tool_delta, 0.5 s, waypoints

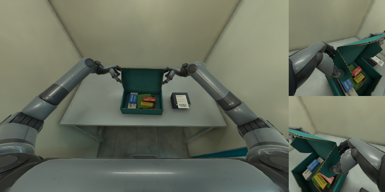R 120 468 476, -69 68 -25, -28 7 96, 50, tips 17 14 123, 27 80 125, 6 80 125, -13 40 66. L -147 461 482, 67 68 -28, -33 -6 -94, 51, tips 17 -13 124, 27 -80 125, 6 -80 124, -13 -40 67. Base. Head 0 54. Camera 678, 0 81 58, 100 0 0

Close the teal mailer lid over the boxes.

R497472514491495492499t501501500i500500500m500500500r500500500 L499529515510496510498t502498499i500502500m500499501r500500500 B500500500
